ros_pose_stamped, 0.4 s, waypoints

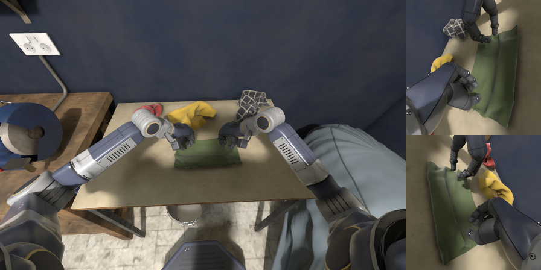R 509 -128 853, 0 0 -100, 66 75 0, 14, tips 15 32 124, 21 62 126, 4 61 126, -13 62 122, -28 64 109. L 514 45 852, 0 0 -100, -64 77 0, 13, tips 15 -33 124, 21 -61 125, 4 -61 125, -13 -62 121, -28 -64 109. Base. Head -3 50. Camera 111 -4 1403, 64 -3 -77, -5 -100 0
right_pose: {position: {x: 0.5091, y: -0.1277, z: 0.8529}, orientation: {x: -0.352, y: -0.936, z: 0.001, w: 0.001}}
right_gripper: {position: 0.0140}
right_thumb: {thumb_x: 0.0147, thumb_y: 0.0325, thumb_z: 0.1243}
right_index: {index_x: 0.0209, index_y: 0.0616, index_z: 0.1256}
right_middle: {middle_x: 0.0042, middle_y: 0.0612, middle_z: 0.1257}
right_ring: {ring_x: -0.0127, ring_y: 0.0618, ring_z: 0.1219}
right_little: {little_x: -0.0277, little_y: 0.0641, little_z: 0.1092}
left_pose: {position: {x: 0.5141, y: 0.0451, z: 0.8524}, orientation: {x: -0.338, y: 0.941, z: -0.002, w: 0.000}}
left_gripper: {position: 0.0133}
left_thumb: {thumb_x: 0.0151, thumb_y: -0.0328, thumb_z: 0.1241}
left_index: {index_x: 0.0210, index_y: -0.0611, index_z: 0.1251}
left_middle: {middle_x: 0.0040, middle_y: -0.0612, middle_z: 0.1252}
left_ring: {ring_x: -0.0126, ring_y: -0.0617, ring_z: 0.1215}
left_little: {little_x: -0.0275, little_y: -0.0637, little_z: 0.1094}
base: {forward: 0.0000, left: 0.0000, turn_left: 0.000}
head: {pan: -0.054, tilt: 0.872}

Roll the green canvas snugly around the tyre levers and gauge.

right_pose: {position: {x: 0.5112, y: -0.1373, z: 0.8527}, orientation: {x: -0.475, y: -0.880, z: 0.004, w: 0.001}}
right_gripper: {position: 0.0141}
right_thumb: {thumb_x: 0.0148, thumb_y: 0.0323, thumb_z: 0.1243}
right_index: {index_x: 0.0209, index_y: 0.0618, index_z: 0.1257}
right_middle: {middle_x: 0.0042, middle_y: 0.0613, middle_z: 0.1257}
right_ring: {ring_x: -0.0126, ring_y: 0.0619, ring_z: 0.1219}
right_little: {little_x: -0.0277, little_y: 0.0642, little_z: 0.1092}
left_pose: {position: {x: 0.5178, y: 0.0531, z: 0.8519}, orientation: {x: -0.470, y: 0.883, z: 0.001, w: 0.001}}
left_gripper: {position: 0.0137}
left_thumb: {thumb_x: 0.0152, thumb_y: -0.0327, thumb_z: 0.1241}
left_index: {index_x: 0.0209, index_y: -0.0619, index_z: 0.1252}
left_middle: {middle_x: 0.0041, middle_y: -0.0613, middle_z: 0.1251}
left_ring: {ring_x: -0.0126, ring_y: -0.0617, ring_z: 0.1214}
left_little: {little_x: -0.0274, little_y: -0.0638, little_z: 0.1094}
base: {forward: 0.0002, left: 0.0000, turn_left: 0.000}
